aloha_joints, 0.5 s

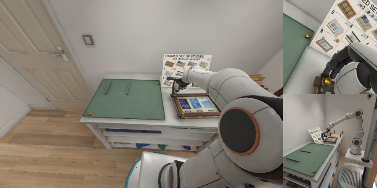R joints 5 -1 118 -9 31 -8, 609 -24 73, -1 -1 -100, 100 -8 -1, 26, tips 21 43 177, 34 90 178, 9 90 178, -14 57 94, -30 55 85. Torso joints 340. Base. Camera 21 168 609, 70 10 -71, 15 -99 0
[0.080, -0.017, 2.051, -0.152, 0.547, -0.132, 0.19, 0.021, 0.043, 0.177, 0.034, 0.090, 0.178, 0.009, 0.090, 0.178, -0.014, 0.057, 0.094, -0.030, 0.055, 0.085, 0.340, 0.000, 0.000, 0.000]

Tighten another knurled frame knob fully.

[0.200, 0.044, 1.983, 0.344, 0.718, -1.063, 0.20, 0.021, 0.043, 0.177, 0.034, 0.090, 0.178, 0.009, 0.090, 0.178, -0.014, 0.058, 0.093, -0.030, 0.055, 0.085, 0.340, 0.000, 0.000, 0.000]
